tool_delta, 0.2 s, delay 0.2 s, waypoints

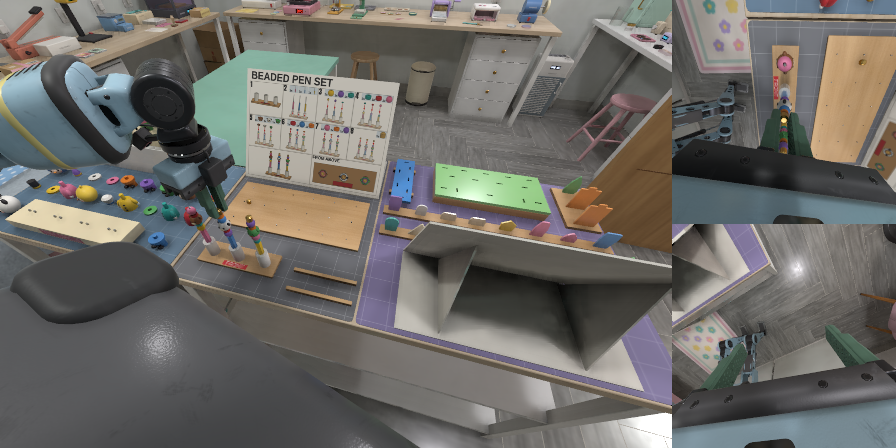R 542 163 -74, 0 100 0, 87 0 -50, 110. L -226 354 358, -1 100 -1, 45 1 89, 12. Base. Head 30 48. Camera 515, 0 74 67, 100 0 0

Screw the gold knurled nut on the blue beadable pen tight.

R500500499500500500500 L500500500500500529498 B500500500 E499500
